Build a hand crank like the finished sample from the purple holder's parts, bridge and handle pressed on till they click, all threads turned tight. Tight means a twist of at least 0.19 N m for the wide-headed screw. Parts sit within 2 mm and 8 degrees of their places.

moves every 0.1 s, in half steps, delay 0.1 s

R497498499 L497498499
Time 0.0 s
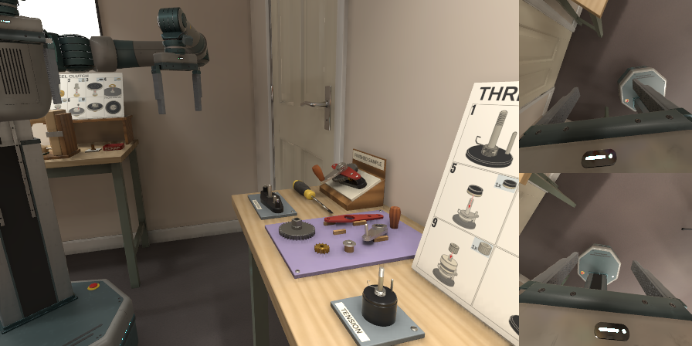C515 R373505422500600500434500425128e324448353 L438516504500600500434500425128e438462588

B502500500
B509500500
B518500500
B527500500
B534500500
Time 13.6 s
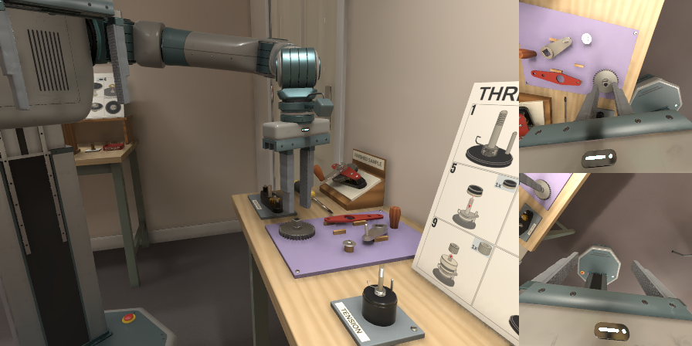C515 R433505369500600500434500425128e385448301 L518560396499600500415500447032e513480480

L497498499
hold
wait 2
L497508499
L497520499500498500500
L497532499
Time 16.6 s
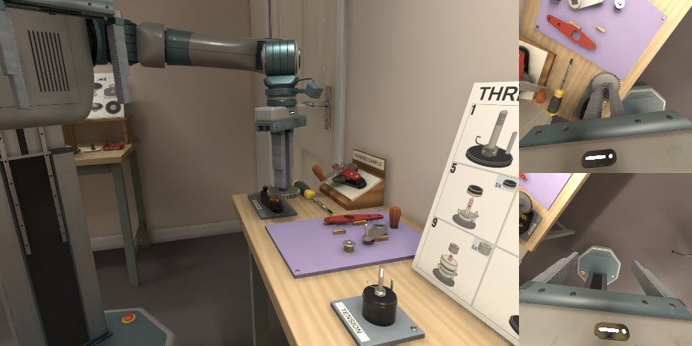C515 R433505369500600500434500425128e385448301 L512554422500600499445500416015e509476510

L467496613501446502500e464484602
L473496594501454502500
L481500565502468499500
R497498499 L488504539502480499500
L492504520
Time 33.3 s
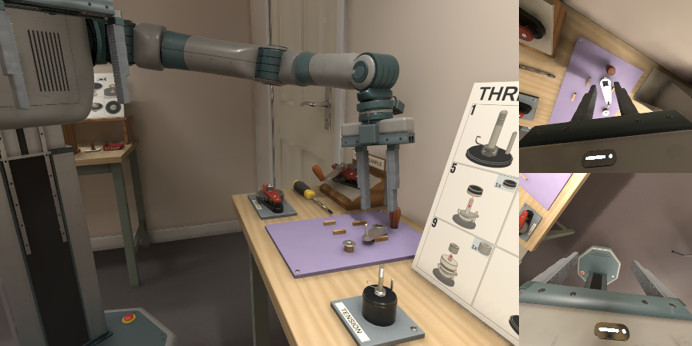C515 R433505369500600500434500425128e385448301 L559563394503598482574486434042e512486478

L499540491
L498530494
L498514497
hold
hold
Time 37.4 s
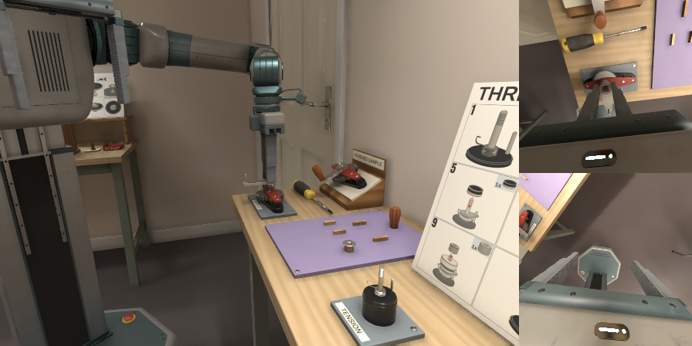C515 R433505369500600500434500425128e385448301 L506558444500600501522501403028e502477527

L497512499
L497514499
L497516499
L496516501
L498514501
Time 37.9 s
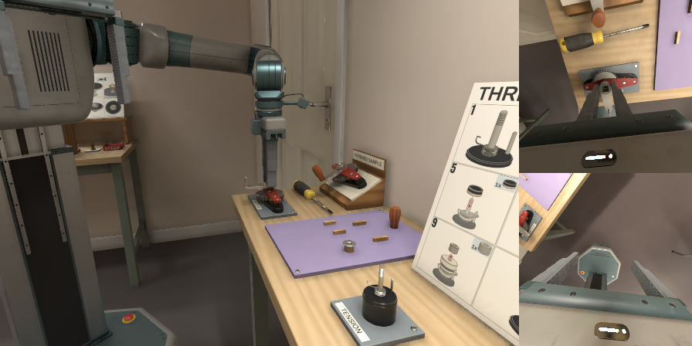C515 R433505369500600500434500425128e385448301 L506562444498600503521503402028e503478526

L498510501
hold
L497500499
hold
hold
hold
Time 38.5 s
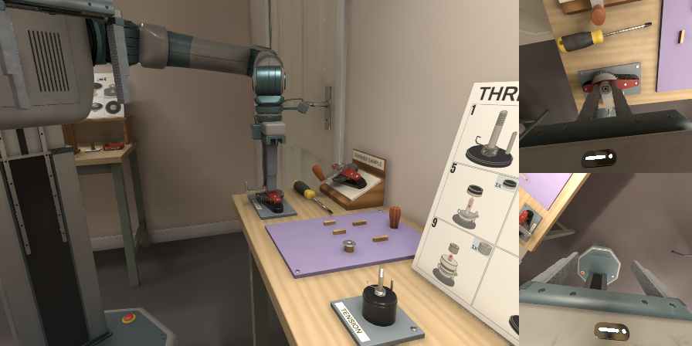C515 R433505369500600500434500425128e385448301 L506564444498600503521503402028e503479525

L497498499500500500512
hold
hold
hold
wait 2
L497480499
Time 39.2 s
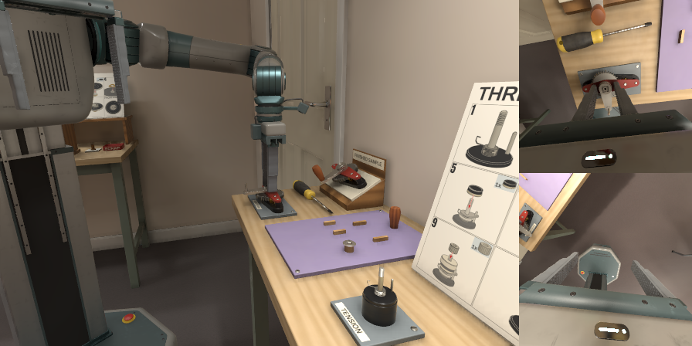C515 R433505369500600500434500425128e385448301 L506564444498600503521503402040e503479525

L502464492500500500478
L517454457500498500500
L537458418499496498500
L555472380499494498500
L566484361499494498500e543508362
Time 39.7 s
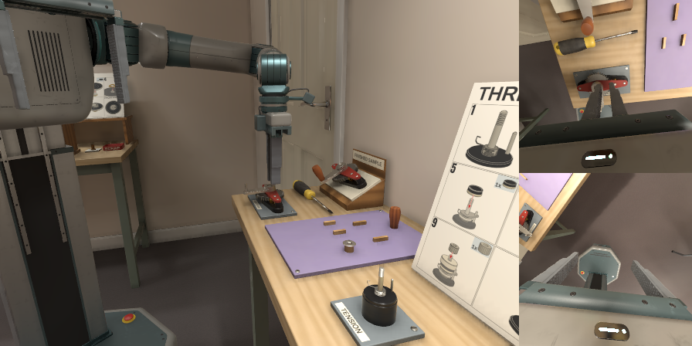C515 R433504369500600500434500425128e385448301 L511557433498600502523503403018e507478516

L570494351499494498500
L570496351498494497500
L569496350498492497500
L569496350498492497500
L570498351498492497500e500506340
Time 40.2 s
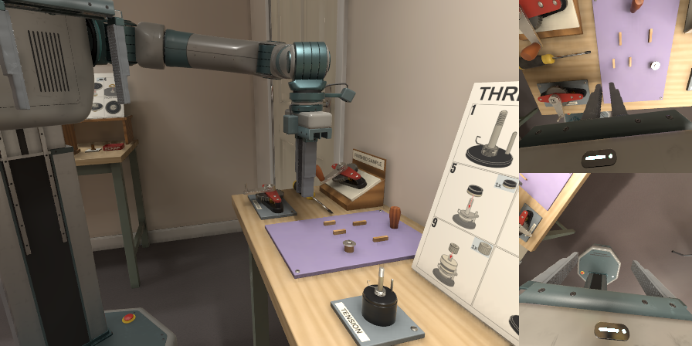C515 R433504369500600500434500425128e385448301 L526556402498600502528502404018e512481484

L567500358497494495500e492502342
L559502375497494495500e485500357
L547508400
L529516435
L515522468
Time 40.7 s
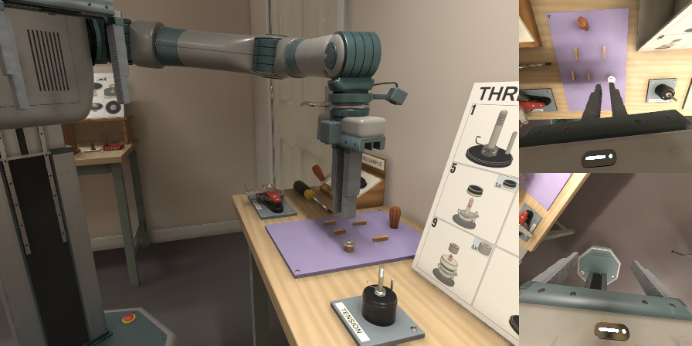C515 R433505369500600500434500425128e385448301 L538557377499600501532501405018e510481457

L504520492
hold
hold
hold
hold
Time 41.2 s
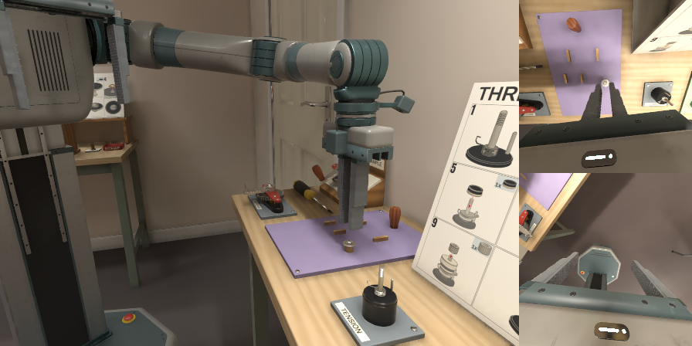C515 R433505369500600500434500425128e385448301 L539560376500600500532500405018e509483455

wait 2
L498510501
L498524501
L496536501
L496540501
L496534501
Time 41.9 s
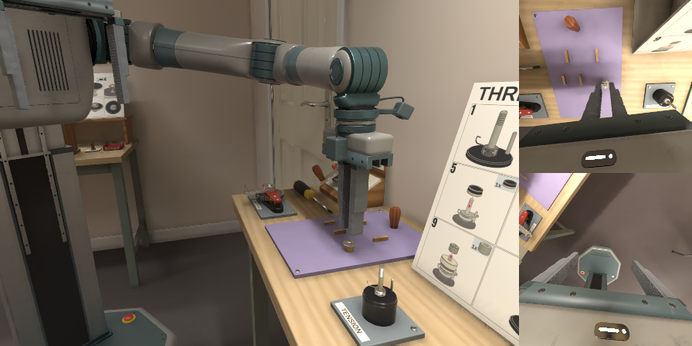C515 R433505369500600500434500425128e385448301 L539565376500600500532500405018e509486455

L498526501
L498514501
hold
hold
L497500499500500500481
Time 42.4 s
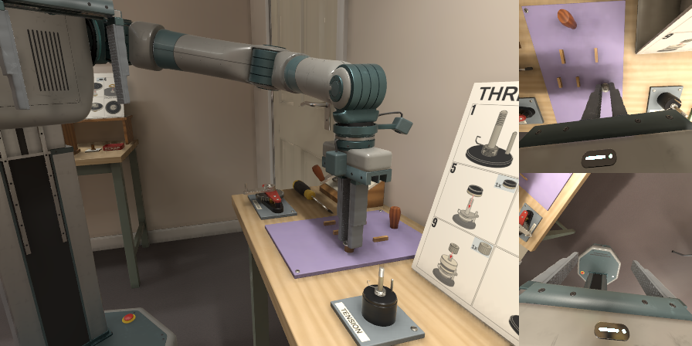C515 R433504369500600500434500425128e385448301 L539569376500600500532500405019e508488455

hold
hold
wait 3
L496486501
L495468503500498500500
L489436519500496500500
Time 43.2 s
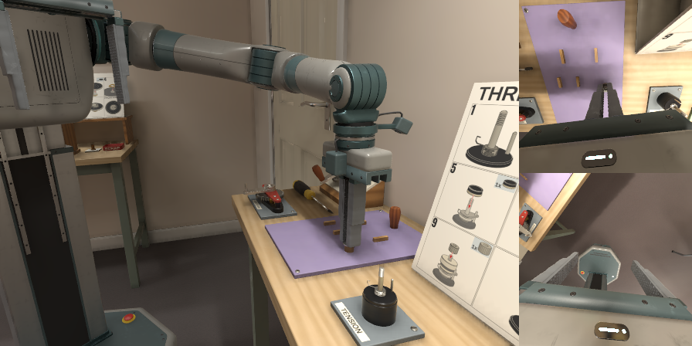C515 R433505369500600500434500425128e385448301 L539568376500600500532500405009e508487455

L479416540500492500500e519458550
L461428576500488500500e522464588
L446456607501482502500e519474617
L436482628501480502500
L434494637501478502500
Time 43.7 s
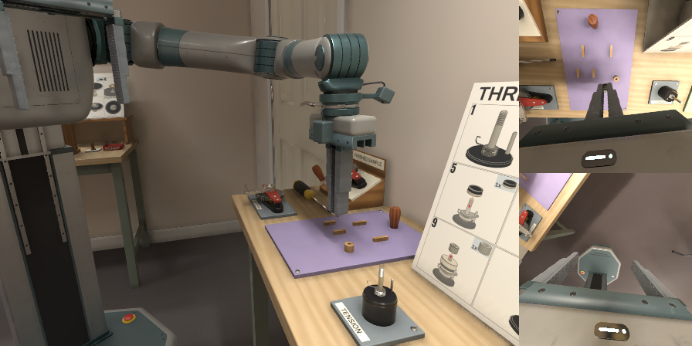C515 R433504369500600500434500425128e385448301 L533556389501600500539500408009e513480475

L431500639501478502500
L430500637501476502500
L430498637502476503500
L432498636502478503500e475490629
L434498632501478502500e469488624
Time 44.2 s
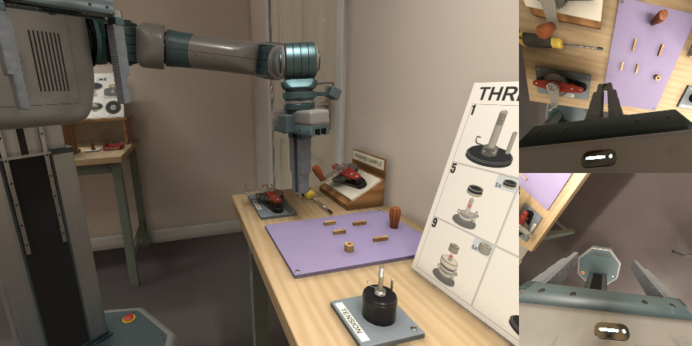C515 R433505369500600500434500425128e385448301 L519556417501600500554499416009e510480505

L437500626501480502500e464486617
L444500608501482502500e464488602
L453500588501484502500e469486580
L467502560
L478504536501494502500
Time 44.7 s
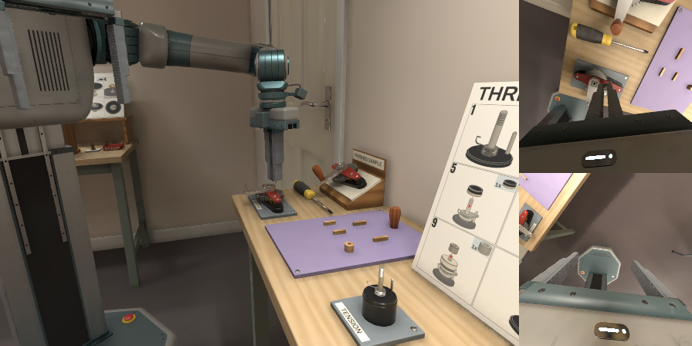C515 R433505369500600500434500425128e385448300 L508556441500600500565500424009e503477526

L489504517
hold
hold
hold
L497504502
L497510502500496500500
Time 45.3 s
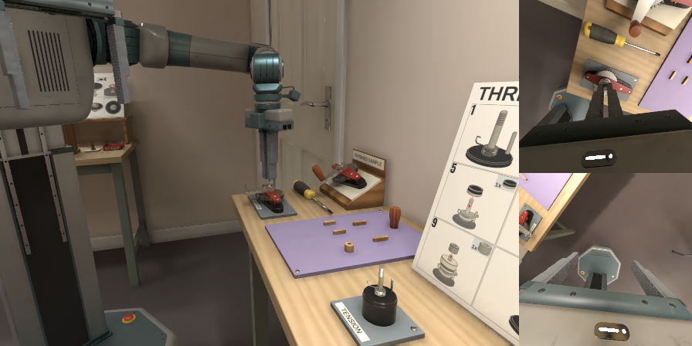C515 R433505369500600500434500425128e385448301 L506557444499600500566501425009e502476528

L498512501499484498500
L498510501499468498500
L498506501499458498500
L498506501500456500500
L497506499500468500500
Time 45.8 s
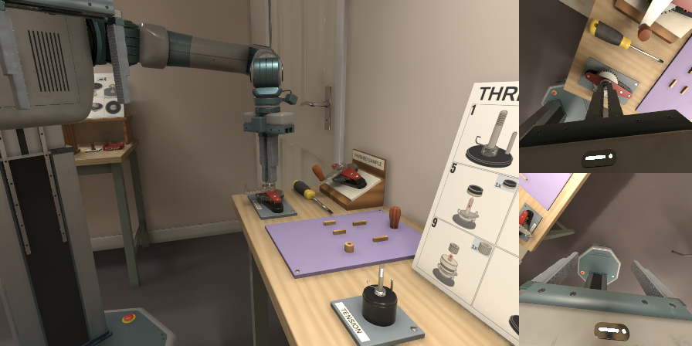C515 R433505369500600500434500425128e385448301 L506559444500600500578500438009e501478528

L497506499
hold
hold
hold
L497500499500546500500
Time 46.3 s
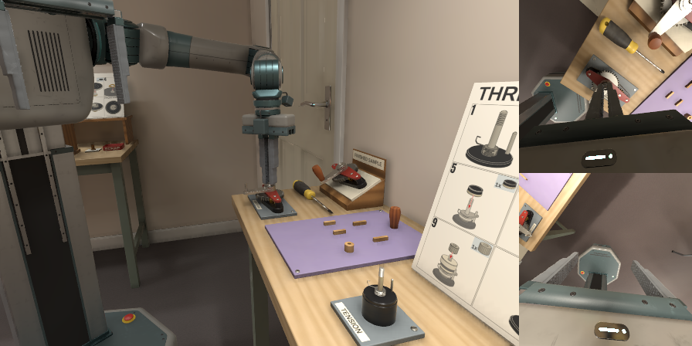C515 R433505369500600500434500425128e385448301 L506560444500600500584500446009e501478528

L497498499500594500500
L497498499500630500500
L497498499500640500500e504492495
L497500499500642500500
L496500501500642500500
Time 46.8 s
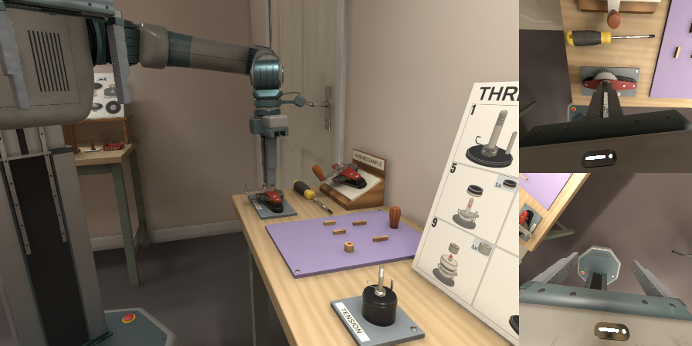C515 R433505369500600500434500425128e385448301 L506560444500600500518500402009e502477528

L496500501500642500500
L496500501500642500500
L496500501500644500500e503496493
L496500501500644500500
L496500501500644500500
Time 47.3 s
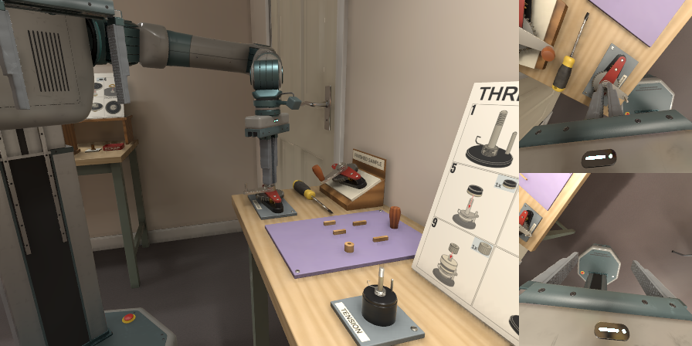C515 R433504369500600500434500425128e385448301 L506560444500600500424500435009e502476528

L497500502500642500500
L497500502500642500500e503494493
L497500502500642500500
L497500502500642500500
L498500501500642500500
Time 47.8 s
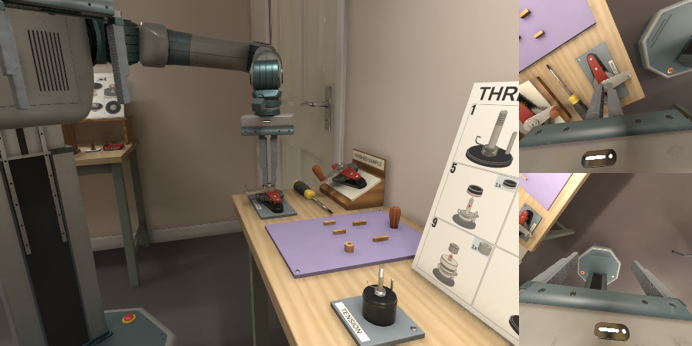C515 R433505369500600500434500425128e385448300 L506560444500600500405500533009e502475528

L498500501502644499500
L498500501502644499500e504496495
L498500501500644500500
L498500501500642500500
L498500501500642500500
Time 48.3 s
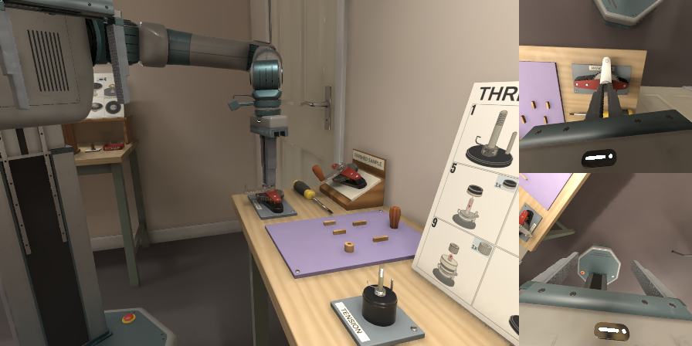C515 R433505369500600500434500425128e385448301 L506561444500600500481500598009e502475527

L498500501500642500500e504492495
L498500501500642500500
L498500501500642500500
L497500499500642500500
L497500499500636500500
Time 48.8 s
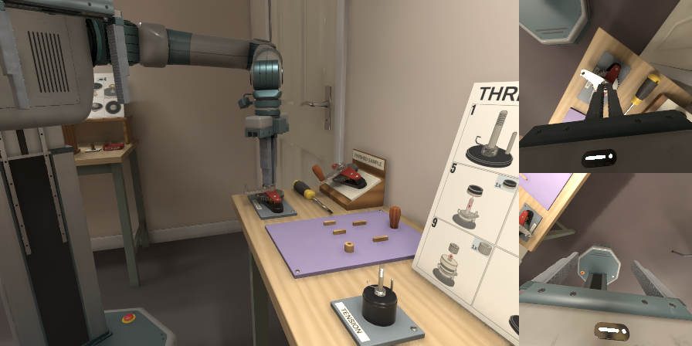C515 R433504369500600500434500425128e385448301 L506561444500600500575500567009e502473527

L497500499500598500500
hold
hold
hold
hold
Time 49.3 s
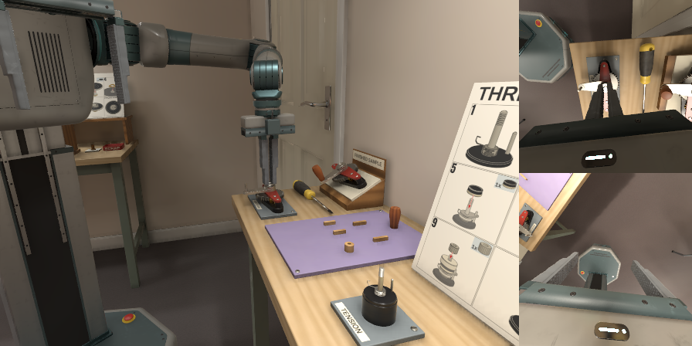C515 R433505369500600500434500425128e385448301 L506561444500600500596500529009e502473527

L497496499500500500510
L497494499500492500508
L497492499500454500500e502492499
L497494499499408498500
L497496499499374498500
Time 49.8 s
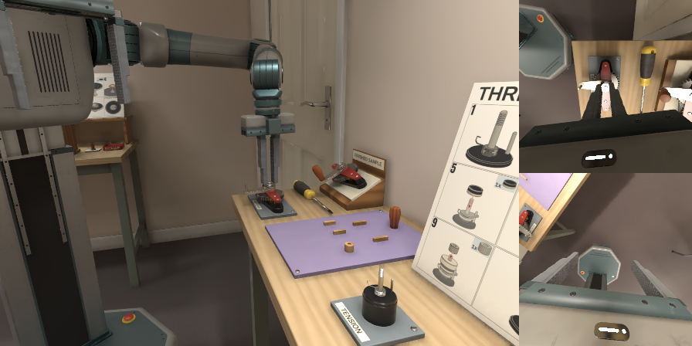C515 R433504369500600500434500425128e385448301 L506560444500600500587500549017e502473527

L497498499500362500500
L500498500500360500500
L498498501500358500500
L498496501500358500500e501502497
L497498499500358500500
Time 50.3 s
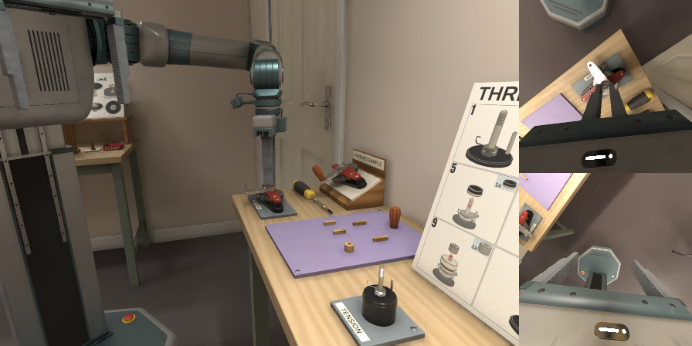C515 R433505369500600500434500425128e385448300 L506560444500600500504500600017e502474528

L497496499502358499500
L497498499502358499500
L497498499502358499500
L499498498499358498500e501504497
L497498499500358500500
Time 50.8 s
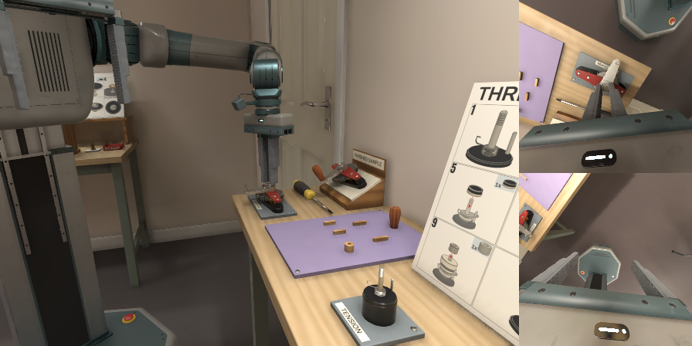C515 R433504369500600500434500425128e385448301 L506560444500600500416500554017e502475527

L498498501500358500500
L497498499500358500500
L497498499500358500500e502500496
L496498501500358500500
L497496499500356500500
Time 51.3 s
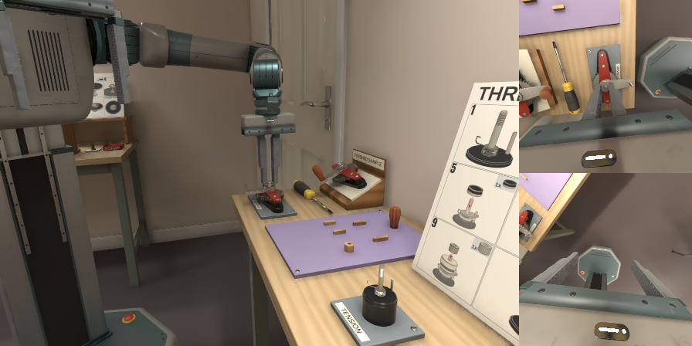C515 R433505369500600500434500425128e385448300 L506560444500600500411500455017e502476528

L498496501500356500500
L498498501500358500500
L498498501500358500500
L497498499500358500500
L497498499500358500500e501504494
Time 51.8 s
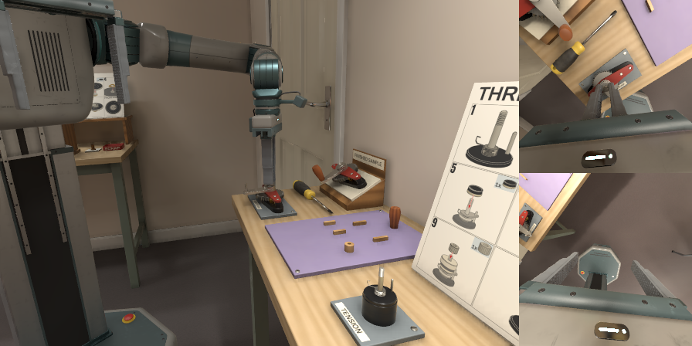C515 R433505369500600500434500425128e385448301 L506560444500600500494500400017e502477528

L497500499500358500500
L497500499500358500500
L497502499500366500500
L497500499500404500500
L497498499500448500500
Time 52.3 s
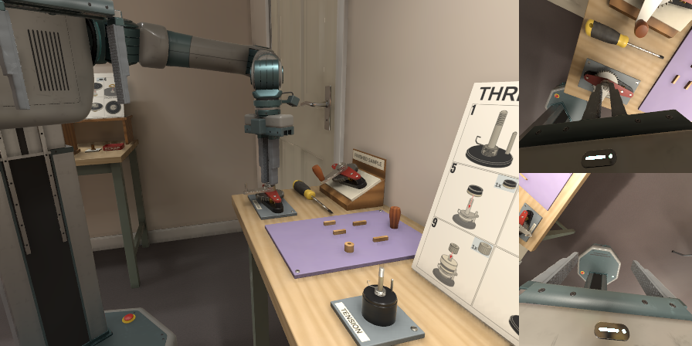C515 R433505369500600500434500425128e385448300 L506561444500600500579500439017e501479528

hold
hold
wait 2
L498500501500500500483
hold
hold
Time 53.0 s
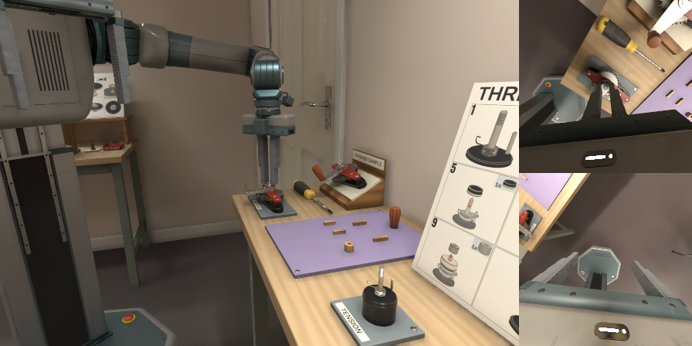C515 R433505369500600500434500425128e385448300 L506561444499600500584500445017e501479528

hold
hold
L497498499
L497498499502526499500e505492497
L497498499500570500500
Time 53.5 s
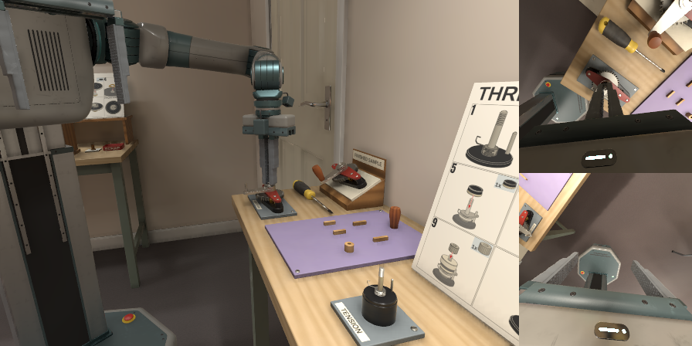C515 R433505369500600500434500425128e385448300 L506561444499600500582500443009e501478528

L497500499500612500500
L497500499500634500500
L497500499500640500500
L497500499500642500500
L497500499500642500500e504492495
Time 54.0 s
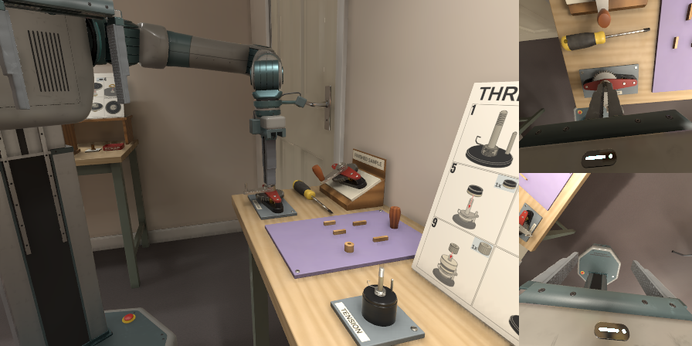C515 R433504369500600500434500425128e385448301 L506561444500600500506500400009e502478528

L496500501500642500500
L496500501500642500500
L496500501500642500500
L496500501500644500500
L496500501500644500500e502494496
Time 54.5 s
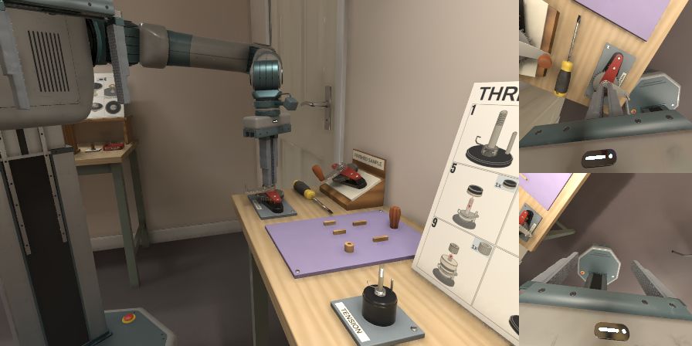C515 R433505369500600500434500425128e385448301 L506561444500600500417500444009e502476528

L498500501500644500500
L498500501500642500500
L498500501500642500500
L498500501500642500500
L498500501500642500500e504492495
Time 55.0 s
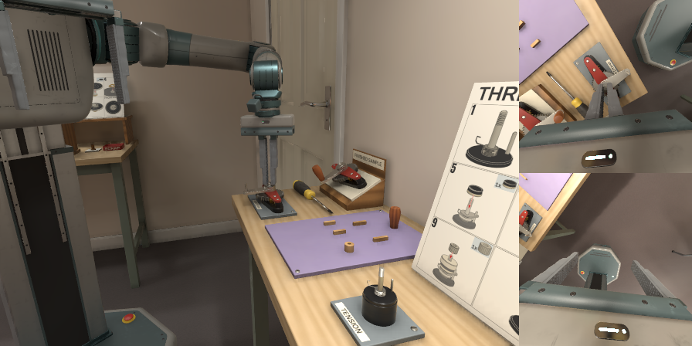C515 R433505369500600500434500425128e385448300 L506561444500600500410500544009e502475528

L498500501500642500500
L498500501500642500500
L498500501500644500500
L498500501500644500500
L498500501500644500500
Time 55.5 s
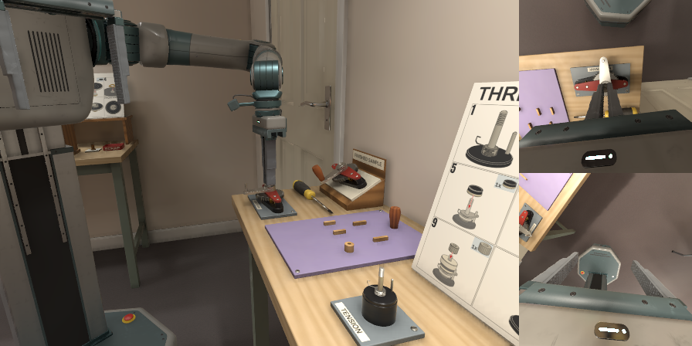C515 R433504369500600500434500425128e385448301 L506561444500600500493500600009e502474527

L497500499499642498500e503494493
L497500499499642498500
L497500499500642500500
L497500499500642500500
L497500499500618500500
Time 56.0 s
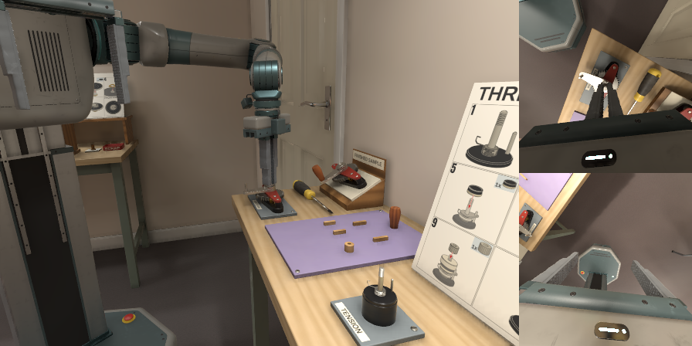C515 R433505369500600500434500425128e385448301 L506561444500600500582500557009e502473527

L497500499500574500500
hold
hold
hold
hold
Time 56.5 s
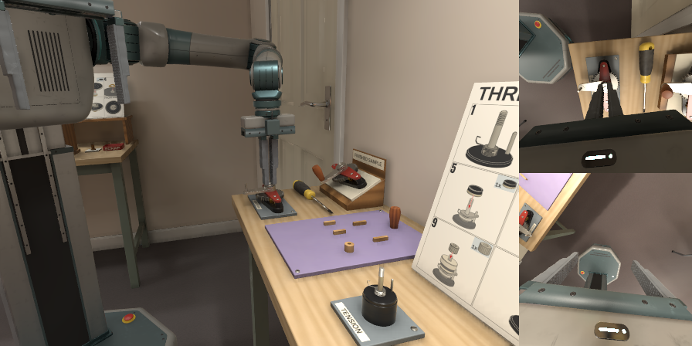C515 R433505369500600500434500425128e385448301 L506561444500600500596500528009e502473527

L497498499500500500510
L497494499500492500507
L497494499500454500500e502496496
L497494499500408500500
L498496501500374500500
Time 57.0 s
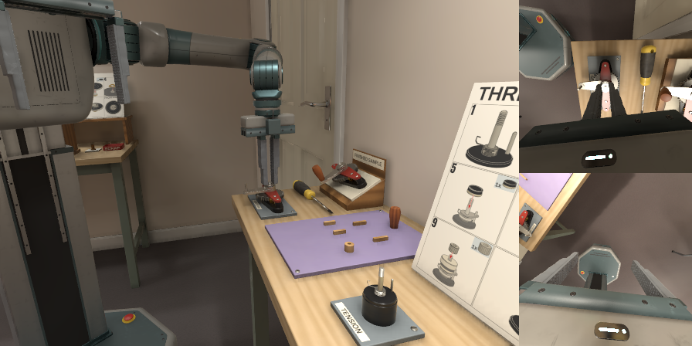C515 R433505369500600500434500425128e385448301 L506560444500600500588500547016e503473527

L498496501500360500500
L498498501500358500500
L497498499500358500500e501504497
L497498499501358497500
L497498499502358499500
